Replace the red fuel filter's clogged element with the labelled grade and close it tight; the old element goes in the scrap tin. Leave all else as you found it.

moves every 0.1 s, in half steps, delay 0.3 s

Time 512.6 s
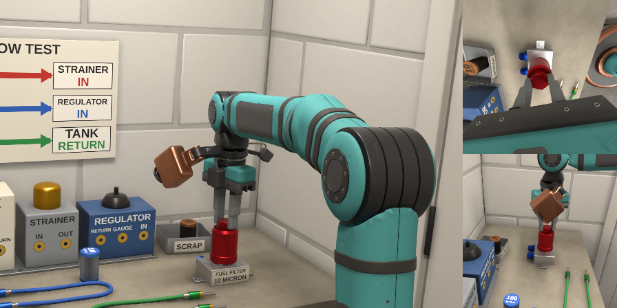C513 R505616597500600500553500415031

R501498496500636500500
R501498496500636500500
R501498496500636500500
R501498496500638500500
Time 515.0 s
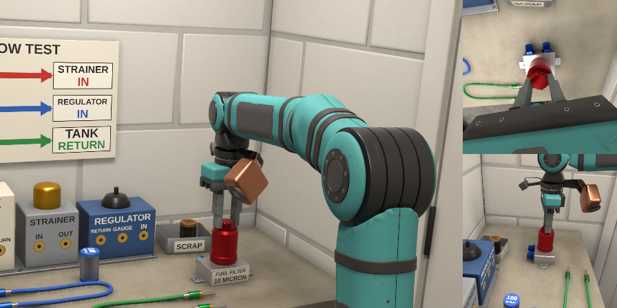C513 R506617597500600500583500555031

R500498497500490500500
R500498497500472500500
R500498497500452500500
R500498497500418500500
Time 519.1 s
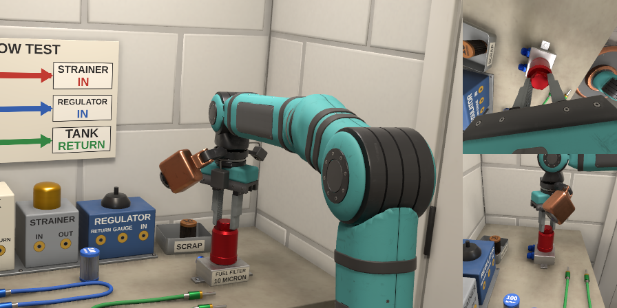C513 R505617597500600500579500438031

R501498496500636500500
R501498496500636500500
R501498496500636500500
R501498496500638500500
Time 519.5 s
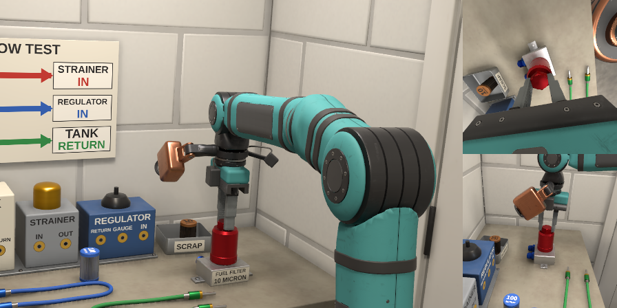C513 R505617597500600500514500401031

R501498496500638500500
R501498496500638500500
R501498496500636500500
R501498496500636500500
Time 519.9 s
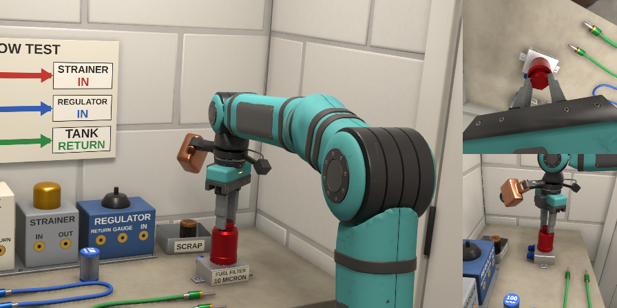C513 R505617597500600500436500423031

R501498496500636500500
R499498494500638500500
R499498494500638500500
R499498494500638500500
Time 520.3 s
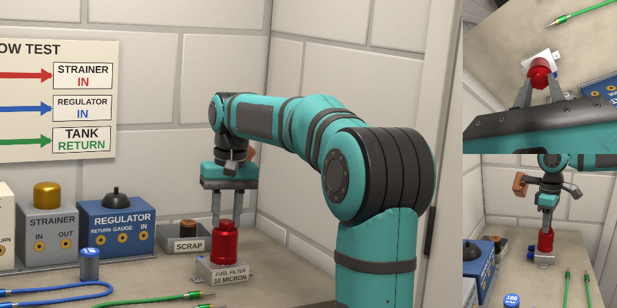C513 R506617597500600500400500496031

R499498494500636500500
R499498494500636500500
R499498494500636500500
R498498496500638500500
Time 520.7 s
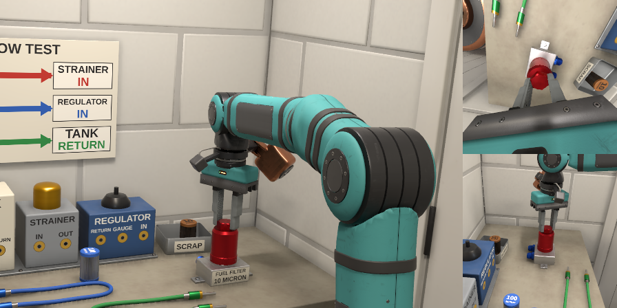C513 R506617597500600500430500572031

R498498496500638500500
R498498496500638500500
R498498496500636500500
R500498497500628500500
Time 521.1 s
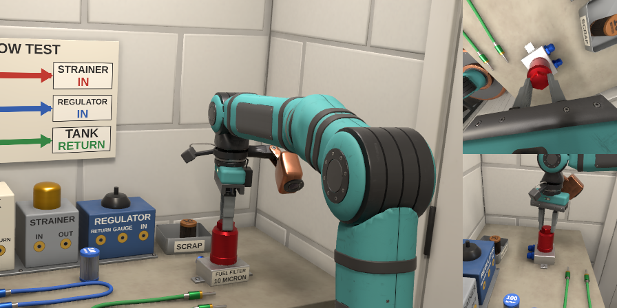C513 R506617597500600500506500600031

R500498497500590500500
R500498497500548500500
hold
hold
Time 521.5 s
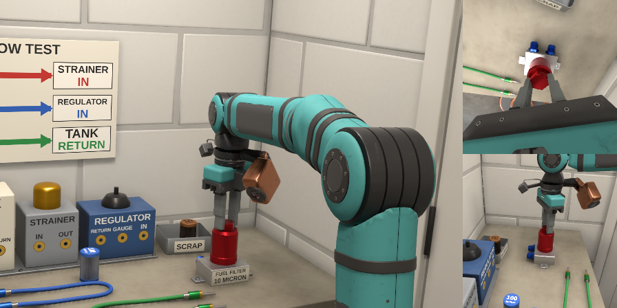C513 R506617597500600500576500565031

hold
R500498497500496500515
R500496497500488500500
R500496497500472500500
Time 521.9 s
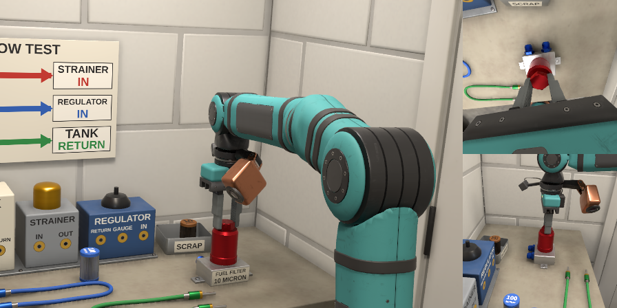C513 R506617597500600500584500555031

R500496497500450500500
R500498497500418500500
R500498497502390501500
R501498498502372501500
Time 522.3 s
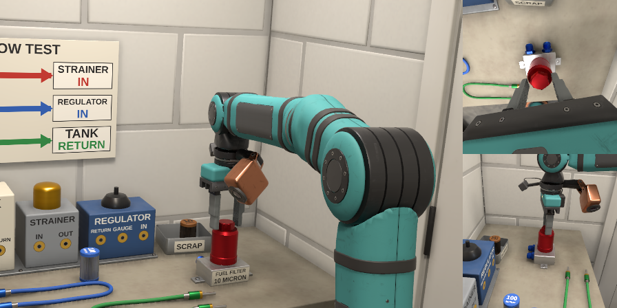C513 R506617597500600499578500563046

R501498498500364500500
R501498498501362498500
R498498499501362498500
R500496497502364501500
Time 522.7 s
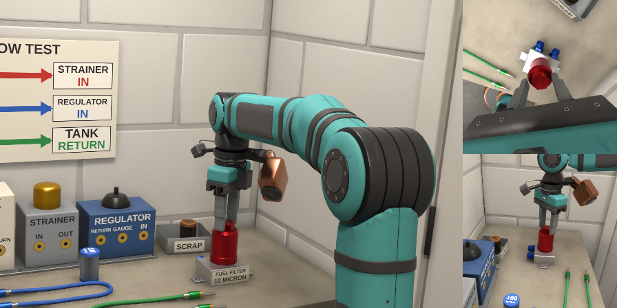C513 R506617597500600500523500597046

R500496497502364501500
R501498498502364501500
R500498497503362500500
R500498497500362500500
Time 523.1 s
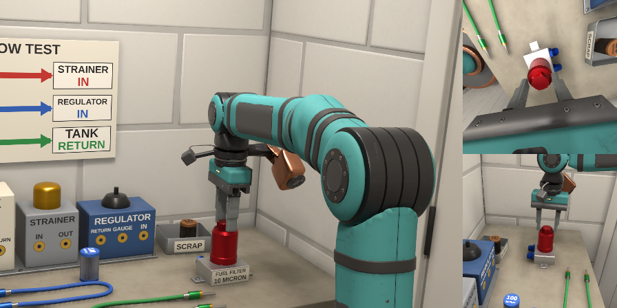C513 R506617597500600500443500582046

R500498497500364500500
R501498498500364500500
R501498498502364501500
R500496497502362501500
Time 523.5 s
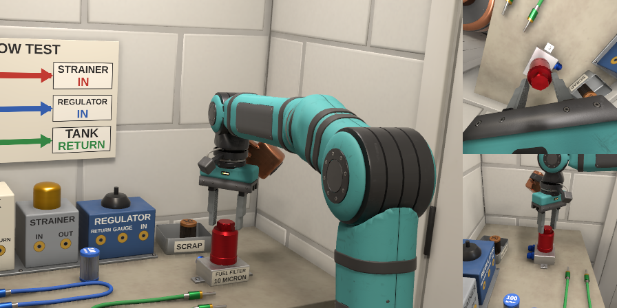C513 R505617597500600500401500512046

R500496497502362501500
R500498497500364500500
R501498498500364500500
R501498498499364502500
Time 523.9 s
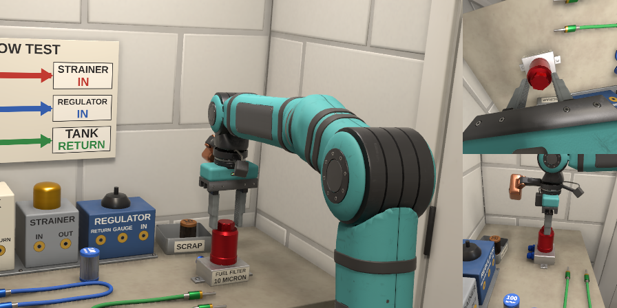C513 R505617597500600500424500435046

R501498498499362502500
R500498497500362500500
R500498497500364500500
R500498497500364500500
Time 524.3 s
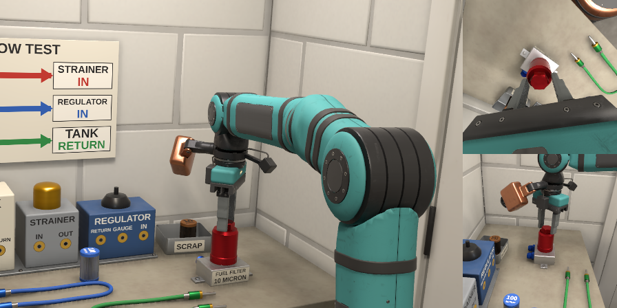C513 R506617597500600500497500400046

R501498498498372499500
R501498498498410499500
R501496498500454500500
hold
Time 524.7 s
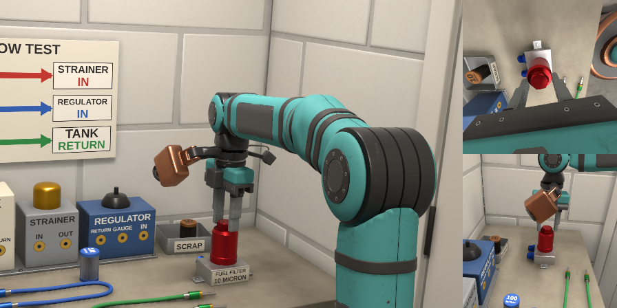C513 R505617597500600500572500431046

hold
R500498497
R500498497500500500469
R500498497500504500500
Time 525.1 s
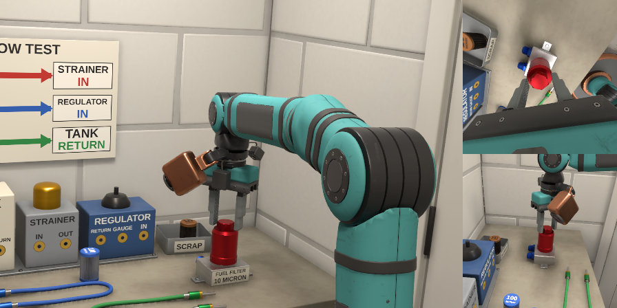C513 R506617597500600500589500455046

R500498497500510500500
R501498498500528500500
R501498498500548500500
R501498498500582500500
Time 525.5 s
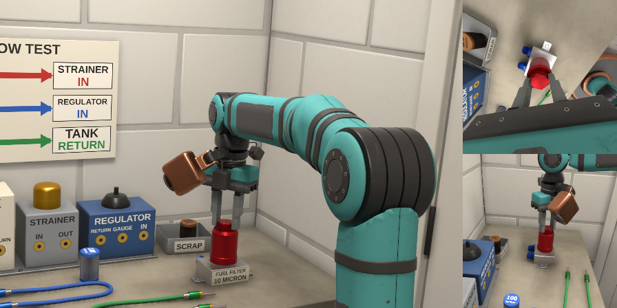C513 R505617597500600500588500453031

R501498498500610500500
R501498498500630500500
R502498497500636500500
R502498497500638500500
